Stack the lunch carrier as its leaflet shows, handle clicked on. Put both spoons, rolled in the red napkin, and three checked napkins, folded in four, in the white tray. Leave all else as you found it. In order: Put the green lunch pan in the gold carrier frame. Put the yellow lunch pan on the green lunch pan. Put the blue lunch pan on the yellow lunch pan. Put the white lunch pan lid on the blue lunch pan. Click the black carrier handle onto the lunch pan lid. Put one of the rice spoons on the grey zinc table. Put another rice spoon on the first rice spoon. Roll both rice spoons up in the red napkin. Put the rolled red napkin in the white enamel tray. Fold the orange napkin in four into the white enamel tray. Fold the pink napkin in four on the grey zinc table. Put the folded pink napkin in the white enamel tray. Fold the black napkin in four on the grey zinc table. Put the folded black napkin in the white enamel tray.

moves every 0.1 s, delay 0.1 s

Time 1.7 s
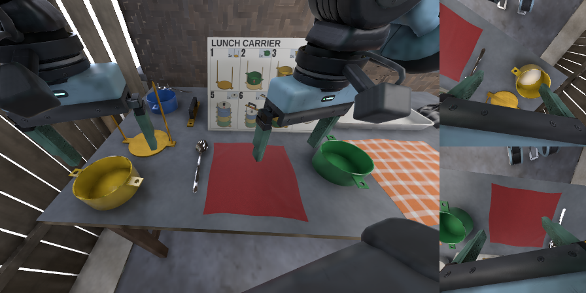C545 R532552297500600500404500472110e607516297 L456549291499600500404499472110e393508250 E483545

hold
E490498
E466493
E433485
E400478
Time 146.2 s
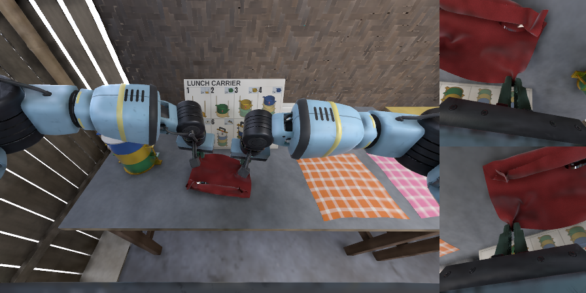C546 R523608332500595531401497510007e596544293 L482608339501595530401496514007e415531296 E500546

R498492486506500500500e504492498 L496486483507497500500
R498494484507500500500 L496490482507498500500
R497496483507500500500 L497494481507500500500
R497497482507500500500 L497496480507500500500
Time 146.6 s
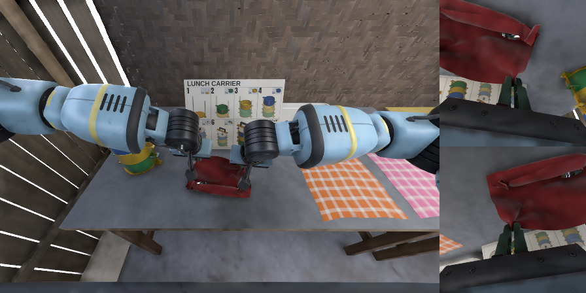C546 R522606326500591541401495510007e597542292 L480603331500591541401496510007e410527293 E500546

R498496482508501500500 L497495481508500500500
R498497482508500500500 L498496481508500500500
R498498482507500500500 L498497481507500500500
R498503483507500500500 L497503482507500501500
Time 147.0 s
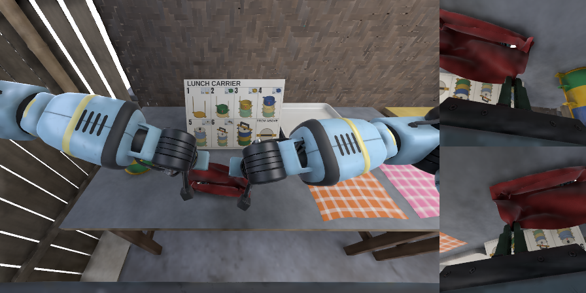C546 R521604317500586552401494510007e597543292 L479601322501585552401495510007e407525292 E500546

R498508483508500499500e491505504 L498509483508500501500
R498511483508500499500e489507505 L499512483508500500500
R498510483508500500500e489508505 L499512482507500500500
R498510483507500500500 L498512482507500500500
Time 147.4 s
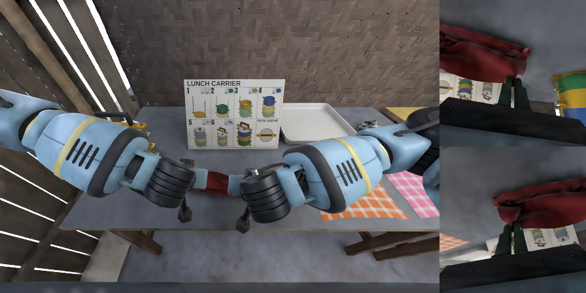C546 R520607310500579562401493509007e593545294 L478605314500579562401493509007e410528293 E500546

R498510484508500500500 L498512483508500500500
R499513486507500500500 L499514486507500500500e513511507
R499514488506500500500 L499515488507500500500e514513507
R500514489506500500500 L499515489506500501500
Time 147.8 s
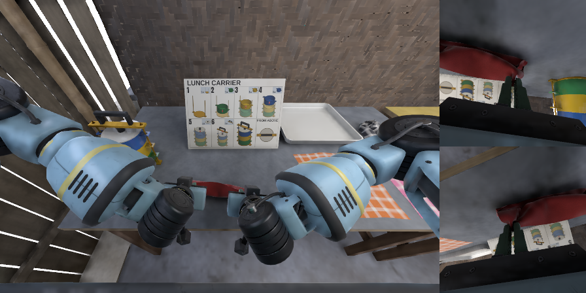C546 R519612303500572569401493508007e587551295 L478610308501572570401493508007e415533296 E500546

R499514489506500500500 L499516490506500500500
R499515489506500500500 L499517490506500500500
R499513490506500500500 L499515490506500500500
R500513491506500499500 L500514491506500500500
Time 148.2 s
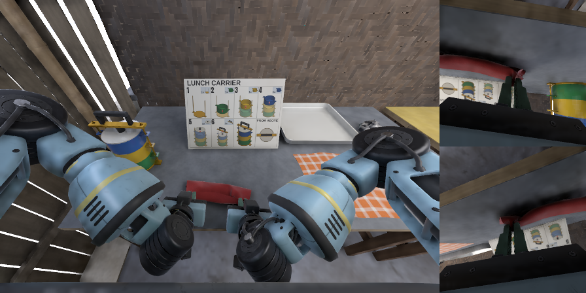C546 R519618299500566575401492507007e583557296 L478616304501566575401492508007e419540298 E500546

R500512494505501499500e487511500 L500514493505500500500
R500511495505501500500 L500514494505500501500
R500509495504500500500 L500512495504500501500
R500506496 L500508496503500500500
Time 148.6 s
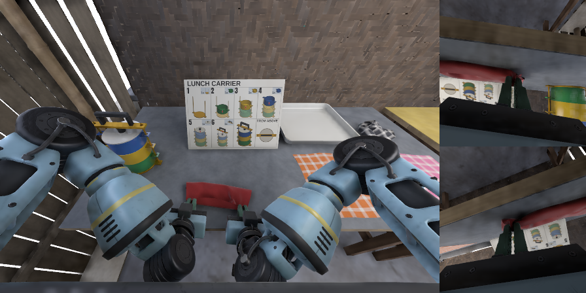C546 R519623296501560580401492507007e577565296 L478623301500559580401491507007e427550299 E500546

R500502499501500500500
hold
hold
hold
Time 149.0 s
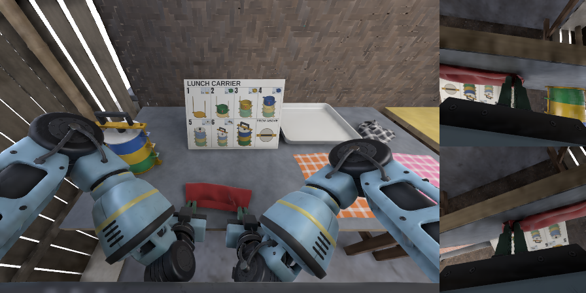C546 R519624296501559581401492507007e576565296 L477623301500558581401491507007e427551299 E500546

hold
R501497495 L499498496
R501495492500500500505 L497497493500500500505
R501497493 L497498494
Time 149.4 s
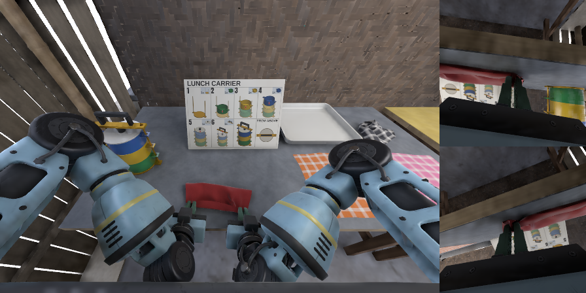C546 R519623295501559581401492507008e576565296 L477623300500558581401491507010e427551299 E500546

R501499495500500500508 L498499496499500500508
R501499494498500500500 L499499495498500500500
R501498493497500500500 L498498493497500500500
R501499495497500500500 L498499494497500500500
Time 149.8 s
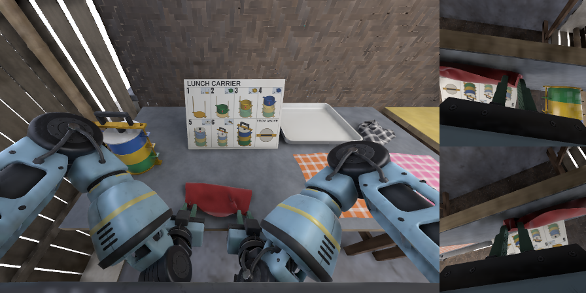C546 R519622292501560580401492507020e576566295 L476622297501560580401491507020e427551299 E500546

hold
R500500500500500500500 L500500500
hold
hold
R502493499494499499505e507488502 L499493499494499499505
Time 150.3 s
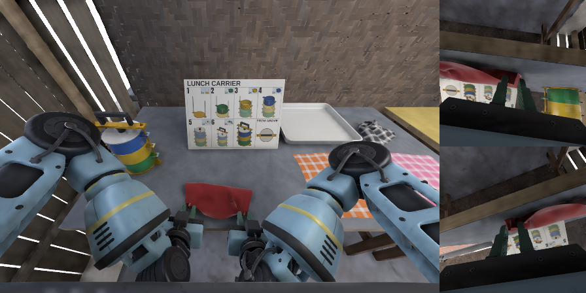C546 R519622291501562579401492507020e577567295 L476622296501561579401492507020e426551299 E500546

R504487499488499499510e517480502 L497487498489498499510
R505483499486499499500e522477500 L497484497487498498500
R505484498487498498500 L499489498490499499500
R503490499492499499500 L500494500495500500500
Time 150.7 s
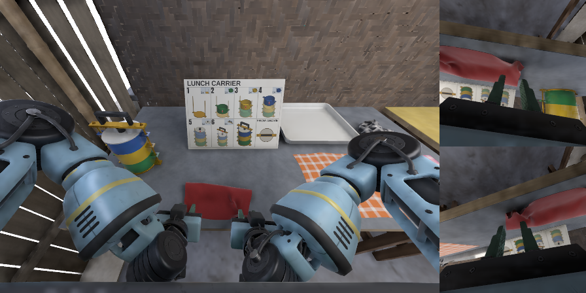C546 R521616291501575566400495506030e584558296 L475617295500573568400494506030e418543298 E500546

R501497500 L500499500498500500500
hold
hold
hold
hold
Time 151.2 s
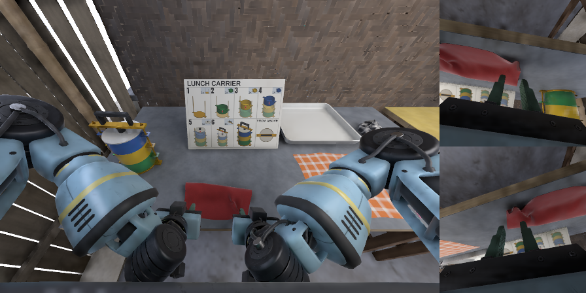C546 R522615291501577564400495507030e586557295 L475616295500574567400494506030e417542297 E500546

R498495505497494499503 L496497503495499499500
R496490509494488497507 L492493506489498499503
R495488512492485497500 L490490506487498499500
R494489512492485497503 L490491505487498498500
